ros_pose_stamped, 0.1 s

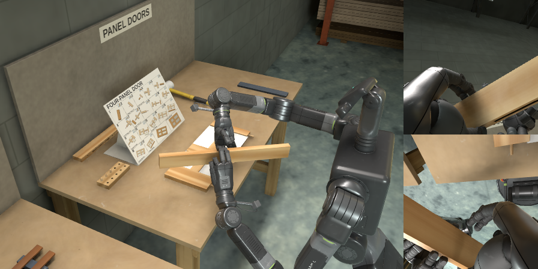R 457 86 248, -59 80 0, 3 2 -100, 70, tips 15 4 124, 24 89 125, 6 89 125, -10 40 66, -22 39 60. L 458 130 251, 58 -82 0, 0 0 -100, 43, tips 16 -17 124, 24 -74 125, 7 -75 125, -10 -43 56, -22 -42 51. Base. Camera 65 1160 1100, 34 -75 -57, -91 -42 1
right_pose: {position: {x: 0.4571, y: 0.0860, z: 0.2481}, orientation: {x: -0.667, y: -0.232, z: 0.210, w: 0.676}}
right_gripper: {position: 0.0701}
right_thumb: {thumb_x: 0.0149, thumb_y: 0.0043, thumb_z: 0.1243}
right_index: {index_x: 0.0237, index_y: 0.0894, index_z: 0.1251}
right_middle: {middle_x: 0.0063, middle_y: 0.0893, middle_z: 0.1252}
right_ring: {ring_x: -0.0099, ring_y: 0.0399, ring_z: 0.0660}
right_little: {little_x: -0.0215, little_y: 0.0386, little_z: 0.0599}
left_pose: {position: {x: 0.4579, y: 0.1303, z: 0.2508}, orientation: {x: -0.215, y: 0.674, z: -0.674, w: 0.214}}
left_gripper: {position: 0.0429}
left_thumb: {thumb_x: 0.0157, thumb_y: -0.0166, thumb_z: 0.1241}
left_index: {index_x: 0.0240, index_y: -0.0740, index_z: 0.1251}
left_middle: {middle_x: 0.0066, middle_y: -0.0749, middle_z: 0.1252}
left_ring: {ring_x: -0.0097, ring_y: -0.0429, ring_z: 0.0558}
left_little: {little_x: -0.0220, little_y: -0.0419, little_z: 0.0505}
base: {forward: 0.0000, left: 0.0000, turn_left: 0.000}

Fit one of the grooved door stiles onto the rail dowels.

right_pose: {position: {x: 0.4478, y: 0.0998, z: 0.2480}, orientation: {x: -0.666, y: -0.234, z: 0.212, w: 0.676}}
right_gripper: {position: 0.0702}
right_thumb: {thumb_x: 0.0150, thumb_y: 0.0047, thumb_z: 0.1243}
right_middle: {middle_x: 0.0066, middle_y: 0.0889, middle_z: 0.1252}
right_ring: {ring_x: -0.0107, ring_y: 0.0400, ring_z: 0.0659}
right_little: {little_x: -0.0213, little_y: 0.0386, little_z: 0.0600}
left_pose: {position: {x: 0.4579, y: 0.1303, z: 0.2512}, orientation: {x: -0.215, y: 0.673, z: -0.674, w: 0.213}}
left_gripper: {position: 0.0281}
left_thumb: {thumb_x: 0.0185, thumb_y: -0.0496, thumb_z: 0.1152}
left_index: {index_x: 0.0223, index_y: -0.0577, index_z: 0.1214}
left_middle: {middle_x: 0.0055, middle_y: -0.0580, middle_z: 0.1201}
left_ring: {ring_x: -0.0098, ring_y: -0.0431, ring_z: 0.0557}
left_little: {little_x: -0.0214, little_y: -0.0410, little_z: 0.0512}
base: {forward: 0.0000, left: 0.0001, turn_left: 0.000}
